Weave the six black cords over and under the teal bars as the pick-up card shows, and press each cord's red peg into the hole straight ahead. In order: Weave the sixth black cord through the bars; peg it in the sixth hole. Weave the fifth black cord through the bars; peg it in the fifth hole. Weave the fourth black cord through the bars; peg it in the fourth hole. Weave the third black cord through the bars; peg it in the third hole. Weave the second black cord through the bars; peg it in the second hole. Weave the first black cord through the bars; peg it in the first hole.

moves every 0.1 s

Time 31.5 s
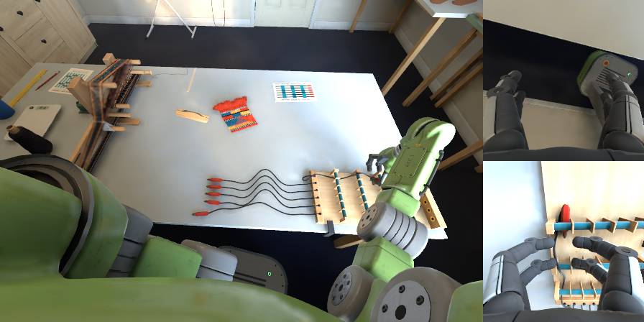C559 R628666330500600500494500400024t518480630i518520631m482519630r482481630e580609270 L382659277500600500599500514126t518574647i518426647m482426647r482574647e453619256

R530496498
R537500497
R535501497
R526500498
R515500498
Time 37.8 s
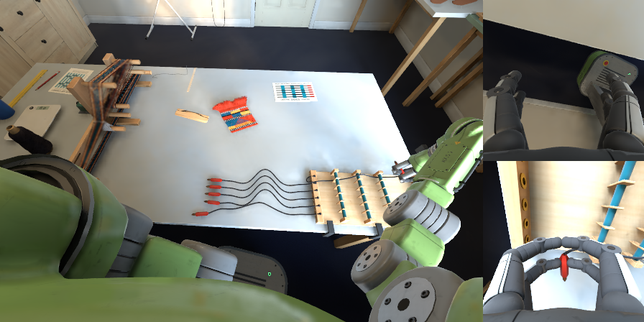C559 R651664328500600500400500498000t518492630i518505631m482513631r482488631e595607275 L382659277500600500599500514126t518574647i518426647m482426647r482574647e452619256

R496499500500543500500
R496499500500543500500t500501499
R496499500500544500500
R497499500500544500500
R497499501500543500500
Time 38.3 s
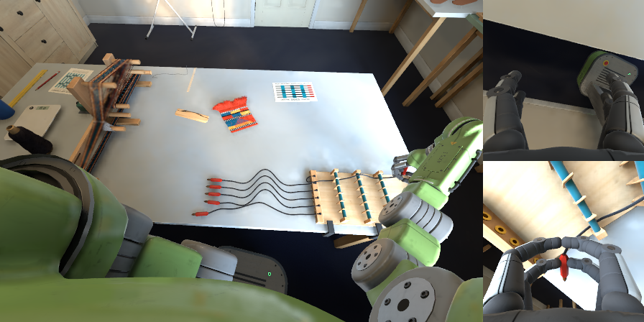C559 R650664328500600500428500569000t518491630i518505630m482513631r482488631e595610275 L382659277500600500599500514126t518574647i518426647m482426647r482574647e452619256

R497499501500543500500
R497500501500543500500
R498503501500542500500
R499509500500540500500
R501515500500527500500
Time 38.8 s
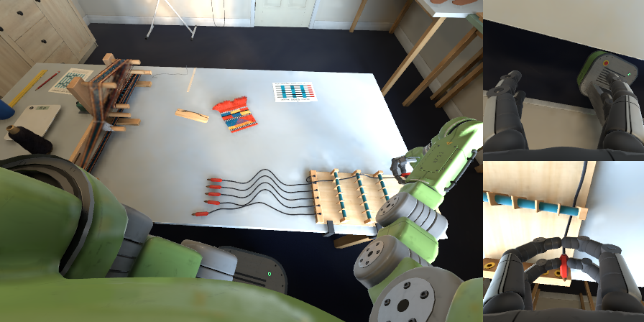C559 R649666329500600499496501600000t518491630i518505630m482513631r482488631e595613276 L382659277500600500599500514126t518574647i518426647m482426647r482574647e452619256

R501520499
R501514499501502499500
R500507499
hold
R500499499500500500500
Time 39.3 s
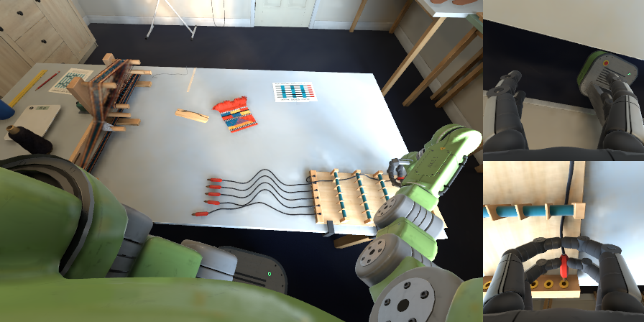C559 R650672329500600500506500600000t518491630i518505630m482513631r482488631e594614275 L382659277500600500599500514126t518574647i518426647m482426647r482574647e452619256

hold
hold
R503500499
R507500498500499499500
R509499498
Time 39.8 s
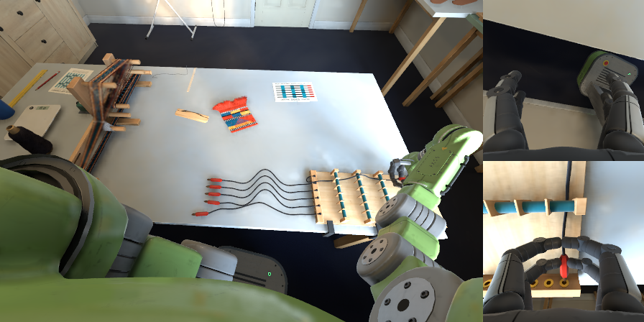C559 R651673329501600500506500600000t518491630i518505630m482513631r482488631e595614275 L382659277500600500599500514126t518574647i518426647m482426647r482574647e452619256

R507499499
R504499499
hold
hold
hold
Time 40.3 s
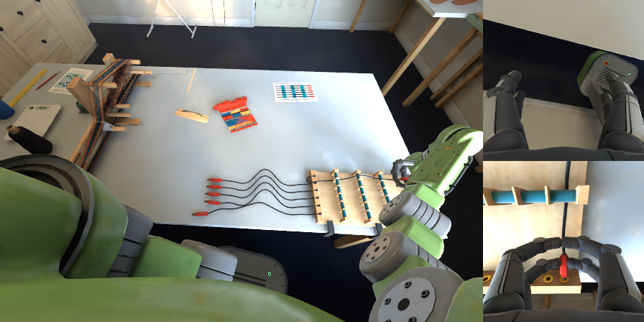C559 R653673329501600500505500600000t518491630i518505630m482513631r482488631e597613276 L382659277500600500599500514126t518574647i518426647m482426647r482574647e452619256

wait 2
R507499499500500498500
R514499499500500495500
R517499498500500494500
R515500498500500495500t500503499i500496498m500495498r500505498
R513499498500500497500t500504498i500494496m500493496r500507496
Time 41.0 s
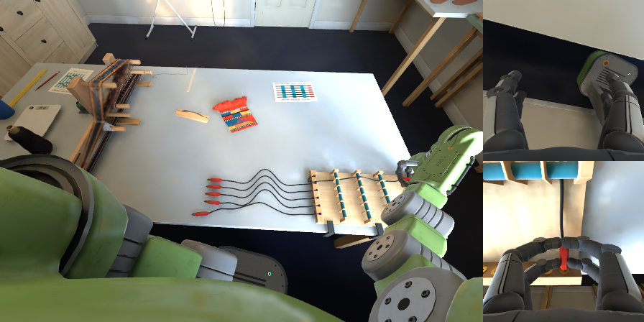C559 R659673328507600499505500600000t518492630i518504630m482513631r482488631e598612276 L382659277500600500599500514126t518574647i518426647m482426647r482574647e452619256

R512498499500500497500
R509498499t500504498i500493496
Ri500494497
Rt500505498i500493497
hold
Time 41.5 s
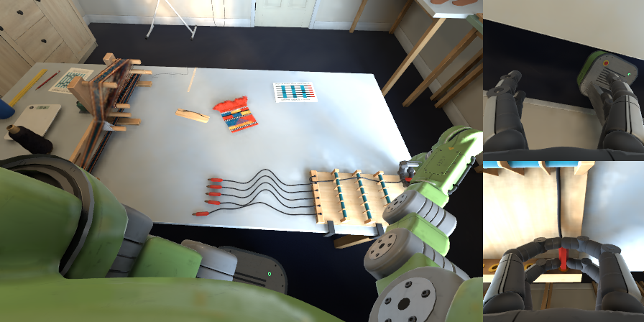C559 R661673328509600499505500600000t518492630i518504630m482512631r482488631e599611276 L383659277500600500599500514126t518574647i518426647m482426647r482574647e453619256

hold
R503498499
R500498499
R500498499t500501499i500499498m500497498r500504497
R500498499t500493500i500508500m500503499r500497499
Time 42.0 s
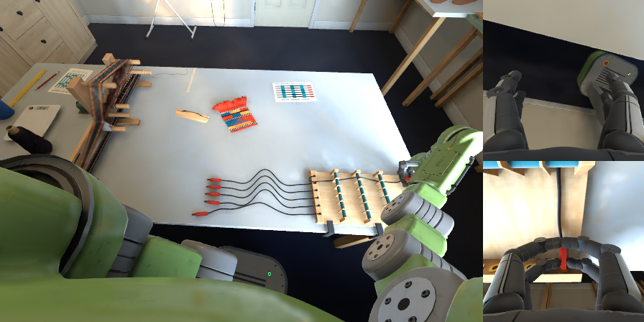C559 R660673328510600499505500600000t518492630i518504630m482513631r482488631e598612276 L382659277500600500599500514126t518574647i518426647m482426647r482574647e452619256

Rt500488502i500515501m500507500r500493500
Rt500489502i500516501m500507500r500492500
Rt500494500i500514501
Ri500505500m500502500
Rr500499500
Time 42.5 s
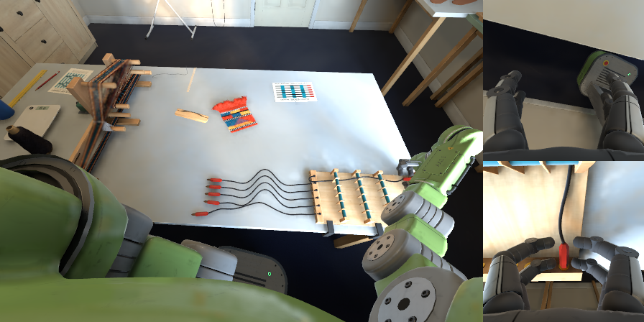C559 R661673328510600499505500600024t518481631i518521630m482519630r482480631e598612276 L382659277500600500599500514126t518574647i518426647m482426647r482574647e452619256

R499497499i500498500
R498488499
R497479499i500499500
R492476500500499501500
R487478500500497501500
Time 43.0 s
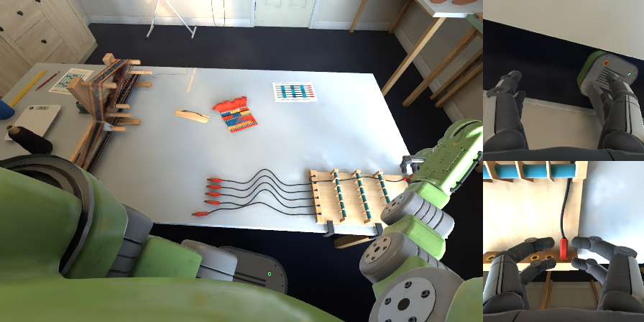C559 R659665328509600500504500600023t518481631i518519630m482519630r482480631e597611276 L382659277500600500599500514126t518574647i518426647m482426647r482574647e452619256

R478484499500492502500
R470490497499486502500
R457496496499478504500
R446499496498472505500
R438500495498467505500
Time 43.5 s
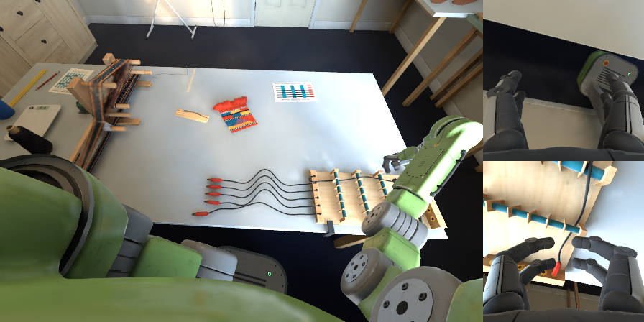C559 R638661327504600501469501595023t518481631i518519630m482519630r482480631e587617272 L382659277500600500599500514126t518574647i518426647m482426647r482574647e452619256

R434500495498463505500
R432501495498462504500
R432502496499461502500
R432502497499461501500
R432501497499461501500
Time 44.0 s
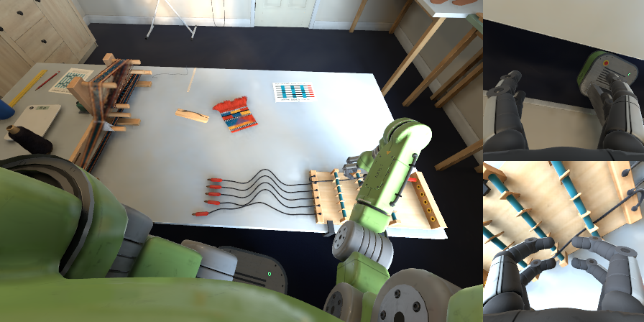C559 R603662326501600500416501554023t518481631i518519630m482519630r482480631e568622262 L382659277500600500599500514126t518574647i518426647m482426647r482574647e453620256

R432501498499460501500
R432502498500460501500
R433502499500460501500
R433502500499460501500
R432502501499460501500
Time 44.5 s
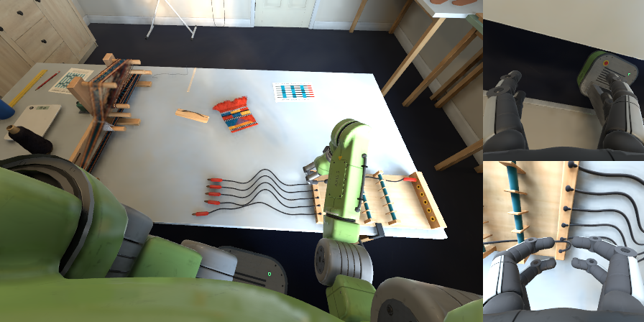C559 R568663326501600500401501485023t518481631i518519630m482519630r482480631e555623254 L382659277500600500599500514126t518574647i518426647m482426647r482574647e453620256

R432502501500460501500
R432502502500460501500
R432502503500460501500
R433502504500461501500
R432502505500462501500
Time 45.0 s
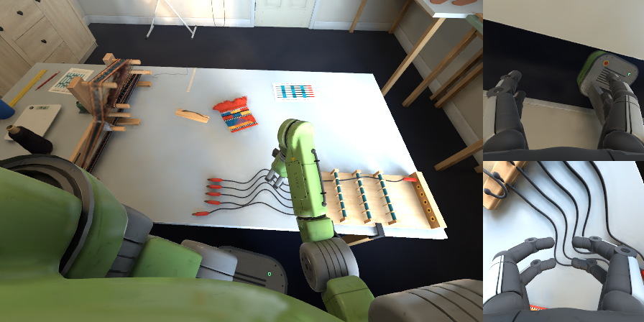C559 R533663328501600500435501424023t518481631i518519630m482519630r482480631e547622255 L382659277500600500599500514126t518574647i518426647m482426647r482574647e453620256

R432501505500462501500
R433501505499462501500e477490517
R433502505497466502500e474487522
R434504505495471503500
R438507503489481503500
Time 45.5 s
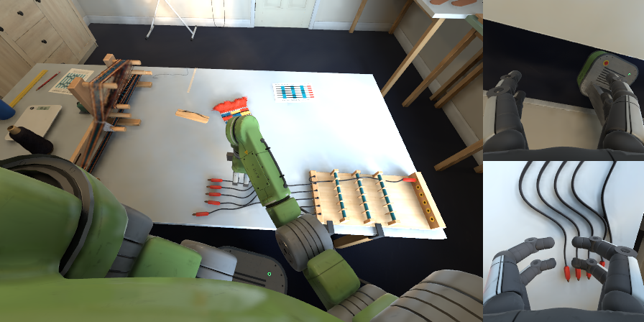C559 R498666331500600494488494401023t518481631i518519630m482519630r482480631e534617266 L383660277500600500599500514126t518574647i518426647m482426647r482574647e453620256

R445509502485490503500
R459507501486496503500
R473505500490499502500
R486502499494500501500
R495500499
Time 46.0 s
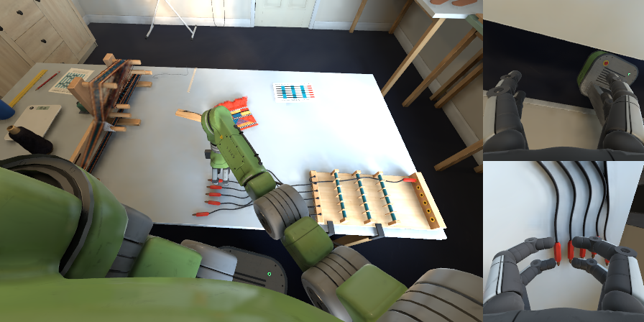C559 R482669331499597474494474404023t518481631i518519630m482519630r482480631e522609280 L383660277500600500599500514126t518574647i518426647m482426647r482574647e453620256

hold
hold
hold
R500510500500501501500
R500519501
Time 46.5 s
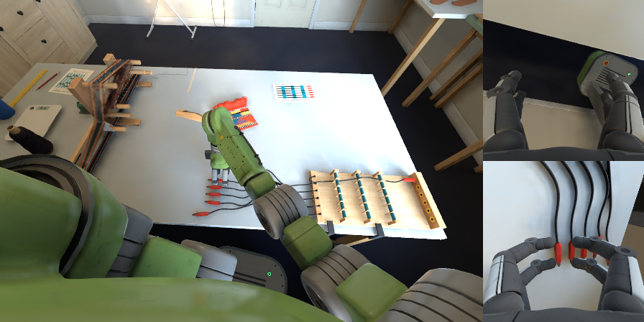C559 R482672331498596474494474404023t518481631i518519630m482519630r482480631e522610281 L383660277500600500599500514126t518574647i518426647m482426647r482574647e453620256

R501521501
R501516501
R501512499
R501509499t500503500i500497500m500497500r500503500
R500506499t500501499i500499499m500498499r500502499
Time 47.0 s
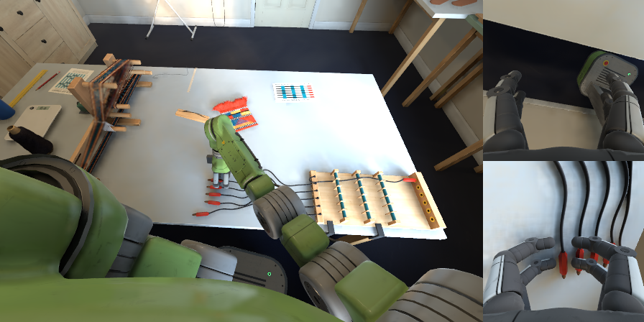C559 R482679332498596474493474404020t518482631i518518630m482518630r482481631e522613281 L383660277500600500599500514126t518574647i518426647m482426647r482574647e453620256

R500503499t500503499i500495498m500495498r500505498
Rt500502500i500497500m500497500r500503500
Rt500501500i500498500m500498500r500502500
Rt500502499i500497499m500497499r500503499
Rt500503499i500495498m500495498r500505498
Rt500503499i500495498m500495498r500505498
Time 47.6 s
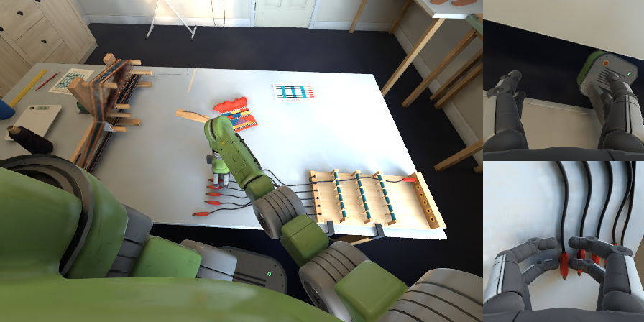C559 R482680332498597474493474404012t518485629i518513629m482513629r482486629e522614281 L383660277500600500599500514126t518574647i518426647m482426647r482574647e453620256

R501500499t500503500i500496499m500496499r500504499
Ri500498500
hold
Ri500499500m500496499r500503499
Rr500504499
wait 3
R501499499
R501492499
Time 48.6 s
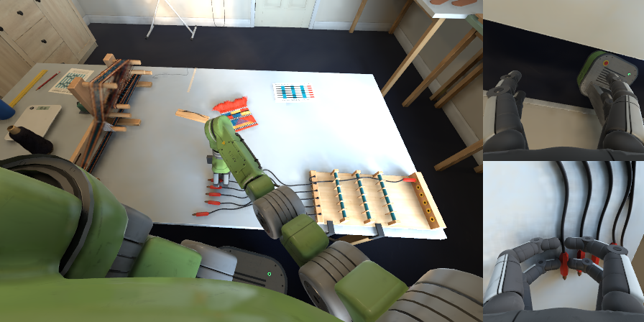C559 R482680332498597474493474404005t518488629i518509628m482513630r482488629e522613281 L383660277500600500599500514126t518574647i518426647m482426647r482574647e453620256

R501484499
R502475499501502500500
R503470498502504500500m500496498
R508475498505511498500
R514484497508519497500
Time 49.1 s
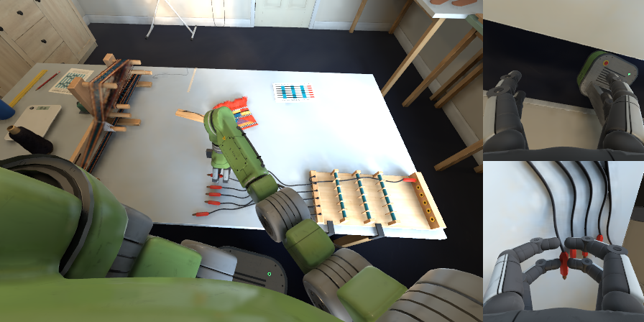C559 R484668332497598478486478404005t518488629i518509628m482513630r482488629e524612278 L383660277500600500599500514126t518574647i518426647m482426647r482574647e453620256

R520491496512528495500
R525493495514535494500
R528495495511540495500
R529497495507542496500
R529499496503543498500
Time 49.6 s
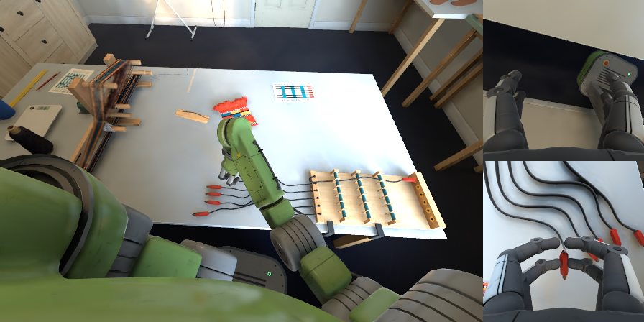C559 R496665330499600499429499429005t518488629i518509628m482513630r482488629e533621265 L383660277500600500599500514126t518574647i518426647m482426647r482574647e453620256

R530500497500543499500
R530500497499543500500
R530500496499543499500
R530500496499544499500e512504493
R530499496500544500500e512501492
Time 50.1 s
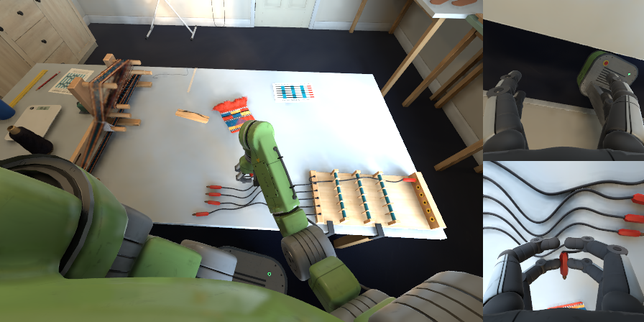C559 R512665329499600500400499500005t518488629i518509628m482513630r482488629e539626260 L383660277500600500599500514126t518574647i518426647m482426647r482574647e453620256

R530499496500543500500
R530499496500543500500
R530500497499544500500
R529500498499544500500
R529499498499543499500
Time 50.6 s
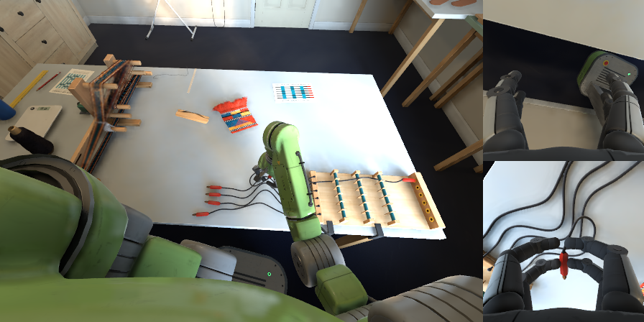C559 R527665327499600500430499572005t518488629i518509628m482513630r482488629e545629257 L382661277500600500599500514126t518574647i518426647m482426647r482574647e453620256

R530499497500543499500
R531499497500543500500
R535500497500542500500
R545500499499533500500
R554500500499522501500
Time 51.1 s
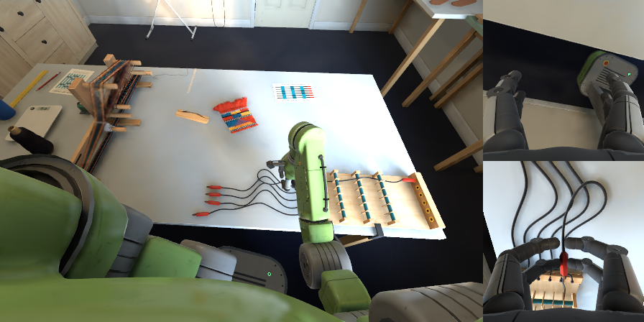C559 R545665326499600500496500600005t518488629i518509628m482513630r482488629e549631255 L383661277500600500599500514126t518574647i518426647m482426647r482574647e453620256

R552498500500511506500
R544498499501504513500
R534497499501500519500
R527496499501499522500
R522496498502500521500
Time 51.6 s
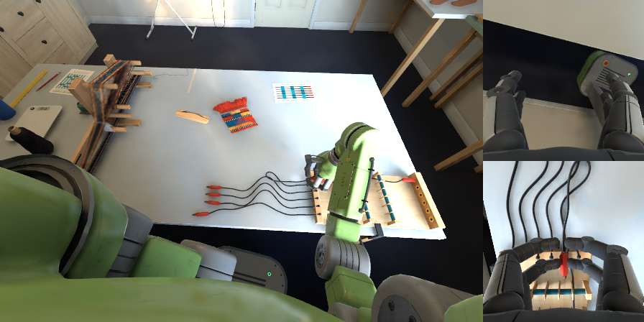C559 R566664326473596501506501600005t518488629i518509628m482513630r482488629e559627256 L382661277500600500599500514126t518574647i518426647m482426647r482574647e453620256

R518496498502500518500
R511497499501500511500
R504498499500500505500
hold
R500500499
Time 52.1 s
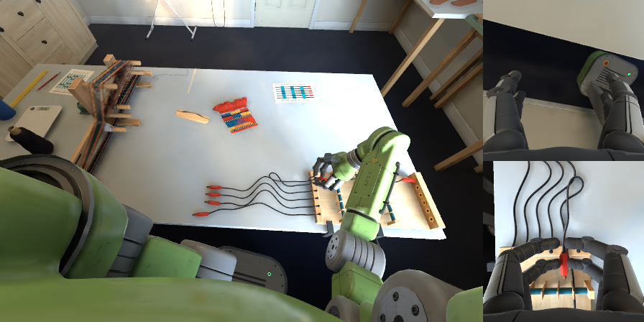C559 R570663326456590503506500600005t518488629i518509628m482513630r482488629e564624258 L382660277500600500599500514126t518574647i518426647m482426647r482574647e453620256

R500500499
hold
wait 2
R506507499501499503500
R513513499502499506500e508501502
R517514499501499505500e509499503
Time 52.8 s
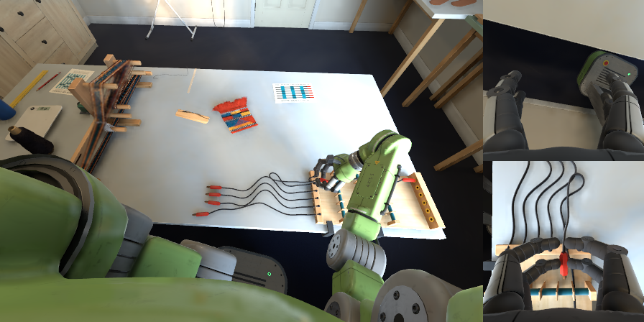C559 R573666326452588503505500600005t518488629i518509628m482513630r482488629e565625258 L383661277500600500599500514126t518574647i518426647m482426647r482574647e453620256

R517511498e508500503
R514510498500500497500e503502501
R510509499500500492500
R505508499500500486500
R503509499500500482500
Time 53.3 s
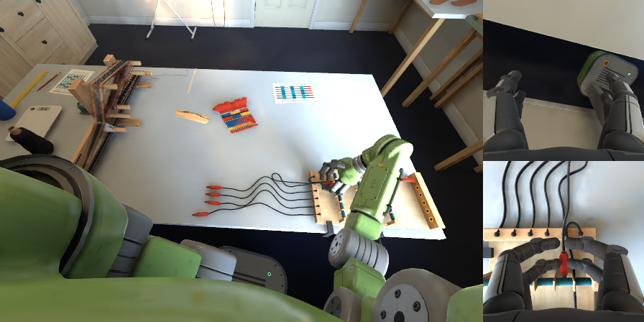C559 R579672326460592503505499600005t518488629i518509628m482513630r482488629e566626258 L382661277500600500599500514126t518574647i518426647m482426647r482574647e452620256

R502509499499500480500
R502509499499501480500
R503508499499501481500
R504508499499501482500
R506506500500500487500
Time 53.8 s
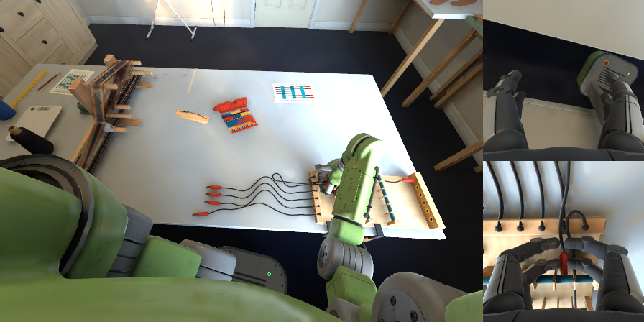C559 R582677326493600501506500600005t518488629i518509628m482513630r482488629e559630255 L382661277500600500599500514126t518574647i518426647m482426647r482574647e453620256

R507503499500500492500
R505501499t500499500i500502501m500498499r500501499
R502500499t500495501i500507502m500503500r500496500
Rt500493502i500510503m500506501r500493501
Rm500507501r500492501
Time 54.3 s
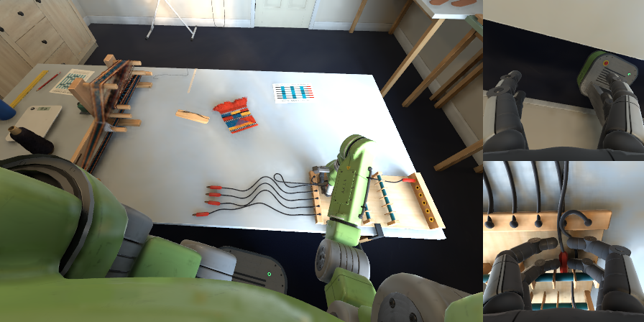C559 R584678325501600500506500600014t518484630i518514630m482514630r482486629e558631254 L383661277500600500599500514126t518574647i518426647m482426647r482574647e453620256

Ri500505501m500507501r500493502
Rm500505501r500495501
Rt500499500m500504501
R501497499
R499489500m500502500
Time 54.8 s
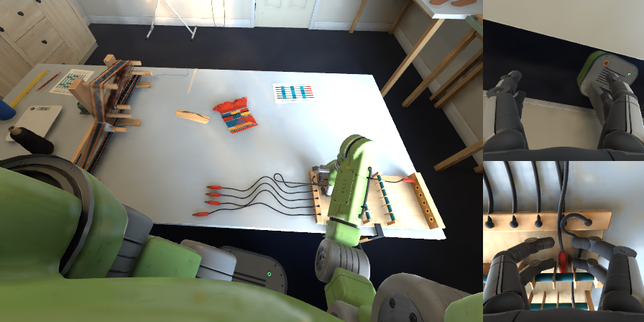C559 R584678325501600500506500600022t518481631i518519631m482521631r482479631e558631254 L382661277500600500599500514126t518574647i518426647m482426647r482574647e453620256

R498479500m500501500
R499475499m500500499
R503477499m500498500r500501500
R510483498r500502500
R519489498m500498500
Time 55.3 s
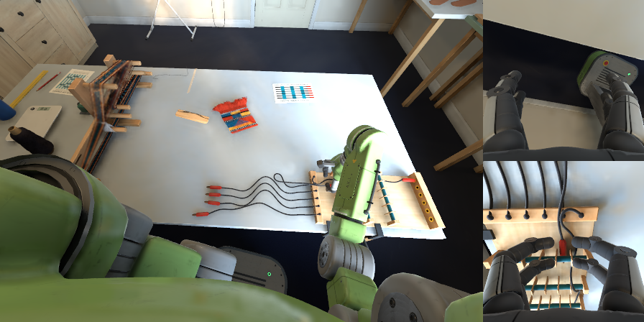C559 R585667326500600501506499600023t518480631i518519631m482521631r482479631e559626256 L382661277500600500599500514126t518574647i518426647m482426647r482574647e453620256

R530496498
R538500498
R535501497
R526500498
R515500498
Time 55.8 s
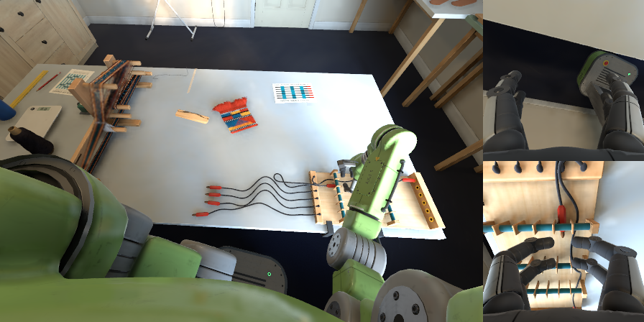C559 R601667324500600500506500600023t518480631i518519631m482520631r482480631e565624259 L382661277500600500599500514126t518574647i518426647m482426647r482574647e452620256

hold
R501500499
hold
hold
R500499499
R500501499
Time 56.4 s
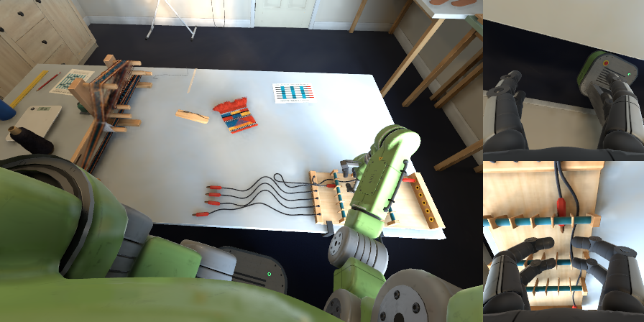C559 R602667324500600500506500600023t518480631i518519631m482520631r482480631e566624259 L382661277500600500599500514126t518574647i518426647m482426647r482574647e453620256

R499511499500499500500
R497521499500498500500
R497524499
R498520500500499500500
R498515500
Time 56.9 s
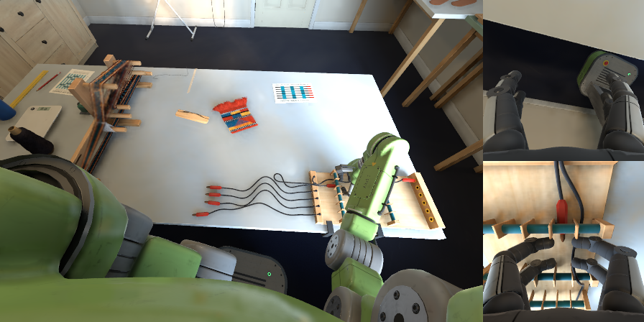C559 R602676325500600500504500600023t518480631i518519631m482520631r482480631e565628258 L382661277500600500599500514126t518574647i518426647m482426647r482574647e453620256

R498511499
hold
hold
hold
Rt500502500i500497500m500497500r500503500
Rt500505500i500495500m500495500r500505500
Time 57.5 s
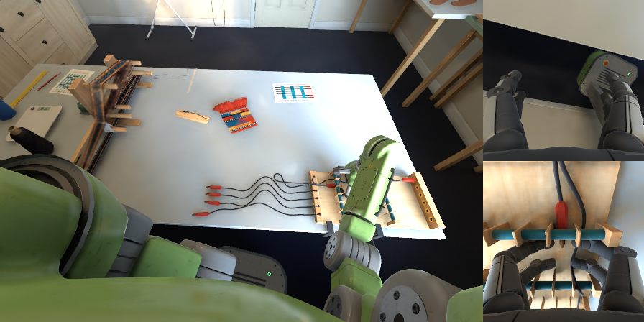C559 R601679325500600500504500600022t518481631i518519630m482519630r482481631e565629258 L382661277500600500599500514126t518574647i518426647m482426647r482574647e453620256

Rr500505500
Rt500504500i500495500m500495500r500505500
Rt500503500i500495500m500495500r500505500
Rt500503500r500505500
Rt500503500i500495501m500496501r500505500
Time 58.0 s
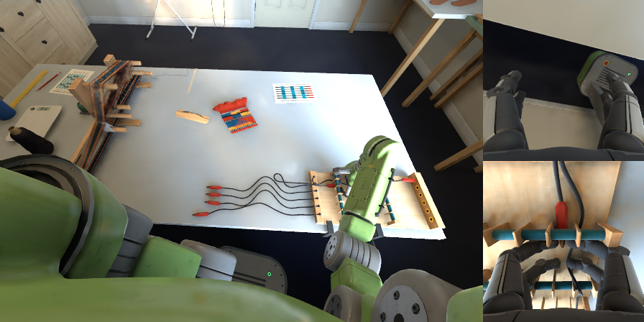C559 R601679325500600500504500600009t518487631i518512630m482512630r482488631e565629258 L382661277500600500599500514126t518574647i518426647m482426647r482574647e453620256

Rt500504500i500495501m500496501r500505500
Rt500504500m500495501r500505500
R500501499t500499500i500499500m500495500r500505500
Rm500494499r500505499
Rt500499499m500494499r500506499
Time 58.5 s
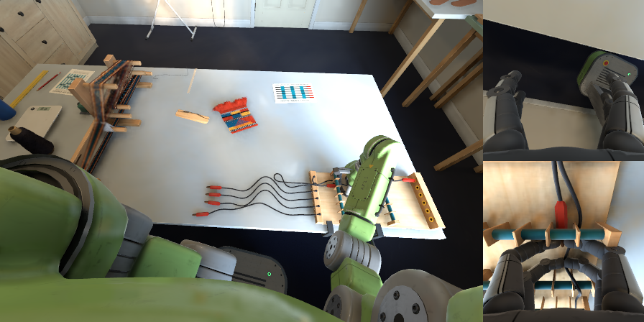C559 R601679325500600500504500600004t518488631i518509631m482507631r482494631e565629258 L382661277500600500599500514126t518574647i518426647m482426647r482574647e453621256

hold
Rt500503499i500497499m500497498r500503498
Rt500505498i500494497m500494496r500506496
hold
Ri500494497
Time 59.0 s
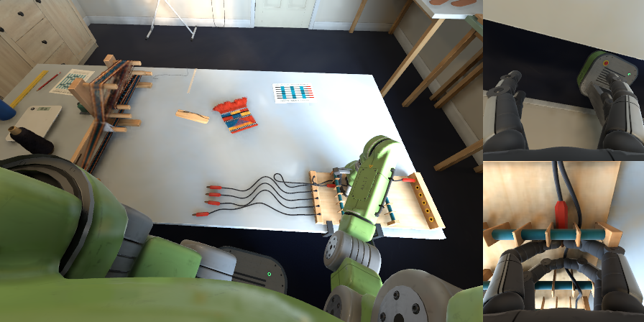C559 R601679325500600500504500600002t518490630i518508630m482506631r482495631e565629258 L382661277500600500599500514126t518574647i518426647m482426647r482574647e453620256

Rr500507496
Rt500504498i500493497m500493497
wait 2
R503496498500501497500
R506492498500502494500
R506489499500502488500i500494497m500494497
